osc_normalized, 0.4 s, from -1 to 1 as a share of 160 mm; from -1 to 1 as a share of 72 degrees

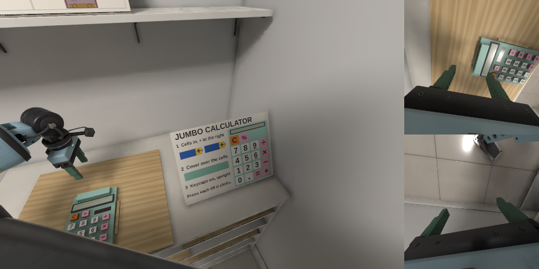R 40 -337 445, 1 0 -100, 62 79 0, 110. L 377 525 963, 1 -1 -100, -87 -49 0, 70. Base. Head 12 41. Camera 111 18 1440, 74 16 -66, 21 -98 0

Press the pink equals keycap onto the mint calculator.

[0.000, 0.000, 0.000, 0.000, 0.000, 0.000, -1.00, 0.002, 0.002, -0.008, 0.000, 0.000, 0.000, -0.27, 0.000, 0.000, 0.000, 0.000, 0.000]
